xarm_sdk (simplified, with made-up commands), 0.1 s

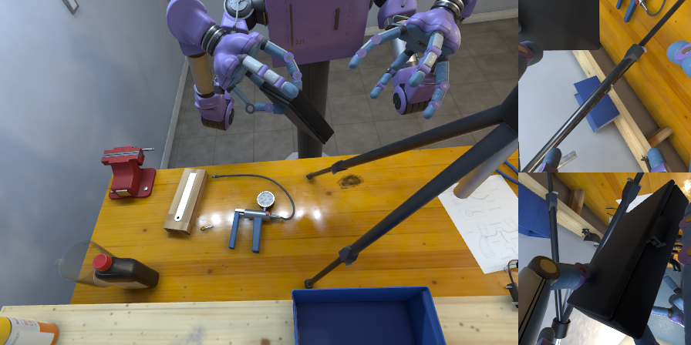R 590 -144 452, 50 71 -49, -56 70 44, 34, tips 0 -25 178, 124 0 174, 1 29 178, -119 0 176. L 553 103 409, 60 -63 -49, -66 -5 -75, 188, tips 0 104 178, 104 0 179, 0 -104 179, -104 0 179. Camera 1064 -162 895, -54 -9 -84, 4 99 -14
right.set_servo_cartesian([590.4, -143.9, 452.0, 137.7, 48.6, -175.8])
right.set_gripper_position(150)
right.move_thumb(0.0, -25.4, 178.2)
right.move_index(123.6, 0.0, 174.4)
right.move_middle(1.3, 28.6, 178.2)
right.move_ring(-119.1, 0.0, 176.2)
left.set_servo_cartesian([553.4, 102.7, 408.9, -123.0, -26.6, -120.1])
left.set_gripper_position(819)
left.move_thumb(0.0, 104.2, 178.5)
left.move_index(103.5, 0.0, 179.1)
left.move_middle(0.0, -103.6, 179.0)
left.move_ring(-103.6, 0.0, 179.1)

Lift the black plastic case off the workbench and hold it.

right.set_servo_cartesian([583.0, -88.3, 457.6, 133.1, 48.6, -175.2])
right.set_gripper_position(85)
right.move_thumb(0.0, -5.3, 166.8)
right.move_index(129.3, 0.0, 170.5)
right.move_middle(-2.4, -2.3, 160.2)
right.move_ring(-118.5, 0.0, 176.6)
left.set_servo_cartesian([553.3, 103.0, 408.9, -122.9, -26.6, -120.2])
left.move_thumb(0.0, 104.1, 178.5)
left.move_index(103.9, 0.0, 179.0)
left.move_middle(0.0, -103.9, 179.0)
left.move_ring(-103.9, 0.0, 179.0)
